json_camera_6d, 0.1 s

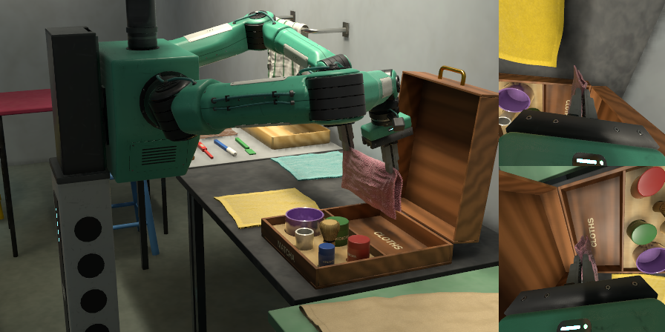R 342 2 1746, 21 89 40, -91 32 -25, 4. L 262 -55 1934, 22 91 34, 91 -32 26, 4. Base. Camera 732, -1 -95 -30
{"right": {"position": [0.342, 0.002, 1.746], "rotation": [0.353, 0.313, -0.882, -0.913, 0.322, -0.251], "gripper": 0.004}, "left": {"position": [0.262, -0.055, 1.934], "rotation": [-0.349, -0.255, 0.902, 0.911, -0.317, 0.263], "gripper": 0.004}, "base": [0.000, 0.000, 0.000]}

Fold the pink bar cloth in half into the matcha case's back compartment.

{"right": {"position": [0.362, 0.014, 1.714], "rotation": [0.353, 0.315, -0.881, -0.910, 0.337, -0.244], "gripper": 0.001}, "left": {"position": [0.282, -0.043, 1.902], "rotation": [-0.349, -0.252, 0.903, 0.907, -0.332, 0.258], "gripper": 0.001}, "base": [0.000, 0.000, 0.000]}
